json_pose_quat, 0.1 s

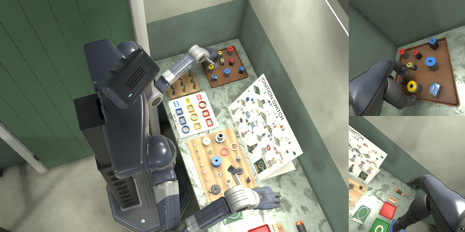R 381 -445 445, 0 0 -100, 100 0 0, 96, tips 15 -12 123, 21 106 124, 4 106 125, -13 107 122, -28 104 102. L 516 378 72, 1 0 -100, -85 -53 0, 53, tips 15 -13 124, 24 -81 125, 6 -81 125, -10 -40 66, -22 -39 60. Base. Camera 23 -690 1838, 11 42 -90, 96 -29 -2
{"right": {"position": [0.381, -0.445, 0.445], "rotation": [0.002, -0.707, -0.707, 0.000], "gripper": 0.096, "thumb": [0.015, -0.012, 0.123], "index": [0.021, 0.106, 0.124], "middle": [0.004, 0.106, 0.125], "ring": [-0.013, 0.107, 0.122], "little": [-0.028, 0.104, 0.102]}, "left": {"position": [0.516, 0.378, 0.072], "rotation": [0.001, -0.874, 0.485, -0.002], "gripper": 0.053, "thumb": [0.015, -0.013, 0.124], "index": [0.024, -0.081, 0.125], "middle": [0.006, -0.081, 0.125], "ring": [-0.010, -0.040, 0.066], "little": [-0.022, -0.039, 0.060]}, "base": [0.000, 0.000, 0.000]}

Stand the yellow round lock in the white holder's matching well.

{"right": {"rotation": [0.001, -0.707, -0.707, 0.000]}, "left": {"gripper": 0.049, "thumb": [0.015, -0.017, 0.124], "index": [0.024, -0.079, 0.125], "middle": [0.006, -0.079, 0.125], "little": [-0.021, -0.039, 0.060]}}
